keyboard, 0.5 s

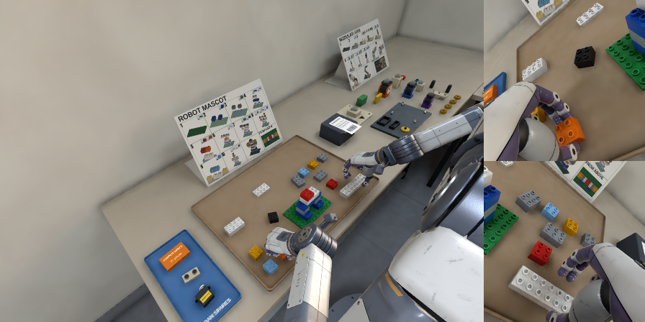R 357 730 656, 0 100 0, -64 0 77, 48, tips 15 15 124, 24 78 126, 7 78 125, -10 40 66, -22 39 60. L 65 761 401, 0 100 0, 71 0 -71, 26, tips 15 -26 124, 24 -67 125, 7 -67 125, -10 -40 64, -21 -39 57. Base. Camera 784, -5 68 73, 100 8 0

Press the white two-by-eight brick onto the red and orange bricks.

R> x1 L> r38 w2 x15 thumb 0 -3 -1 index 0 3 -1 middle 0 3 -1 ring 0 0 -4 little 0 0 -3
